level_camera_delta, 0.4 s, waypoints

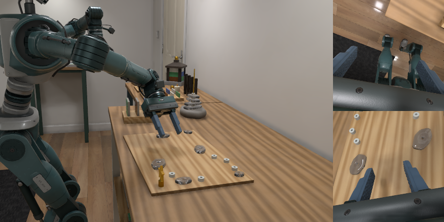R 18 314 951, 37 71 -60, -85 -1 -53, 54. L -336 136 1519, 0 100 0, 40 0 -92, 110. Base. Camera 387, 0 25 97, 100 -2 0

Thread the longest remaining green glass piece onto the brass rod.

R467525394500535500500 L500500500 B500500500
